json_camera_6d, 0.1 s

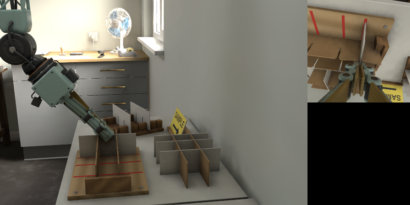R -144 89 997, 66 70 28, -13 -26 96, 2. Base. Camera 433, -1 -97 -26
{"arm": {"position": [-0.144, 0.089, 0.997], "rotation": [-0.742, 0.665, 0.077, -0.131, -0.257, 0.957], "gripper": 0.002}, "base": [0.000, 0.000, 0.000]}

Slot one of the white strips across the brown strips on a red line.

{"arm": {"position": [-0.144, 0.089, 0.997], "rotation": [-0.743, 0.665, 0.077, -0.131, -0.257, 0.957], "gripper": 0.017}, "base": [0.000, 0.000, 0.000]}
